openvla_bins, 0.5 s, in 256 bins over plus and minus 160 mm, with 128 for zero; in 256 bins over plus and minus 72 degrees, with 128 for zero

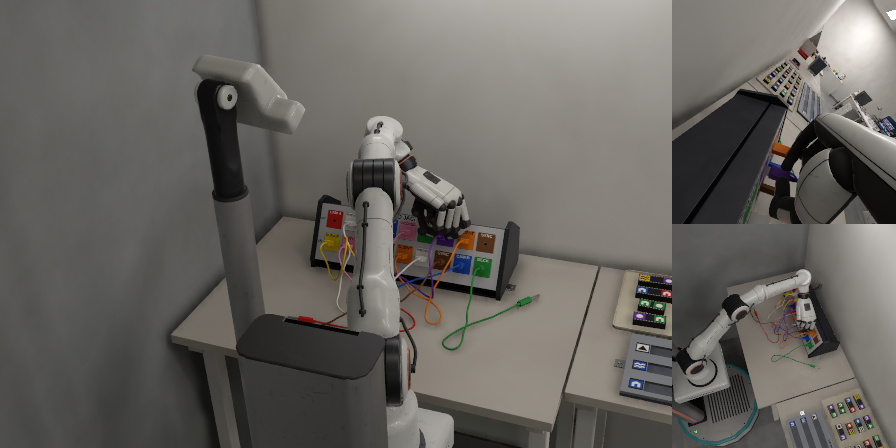R 257 39 2009, 7 93 36, 90 10 -43, 2, tips 25 50 154, 26 81 157, 9 64 90, -15 61 80, -31 59 72. Base. Camera 1178, -7 -87 -50

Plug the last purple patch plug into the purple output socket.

129 128 131 128 128 128 0 128 128 128 128 128 128 128 128 128 128 128 128 128 128 128 128 128 128
